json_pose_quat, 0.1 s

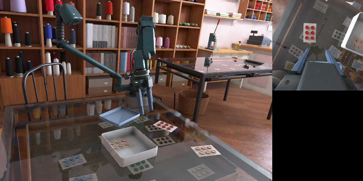R 238 -90 66, 25 11 -96, 38 -93 0, 56. Camera 936 -536 426, -83 46 -32, 46 88 8
{"arm": {"position": [0.238, -0.090, 0.066], "rotation": [0.028, -0.972, -0.191, -0.134], "gripper": 0.056}}

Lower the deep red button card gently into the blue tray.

{"arm": {"position": [0.242, -0.086, 0.066], "rotation": [0.030, -0.971, -0.193, -0.136]}}
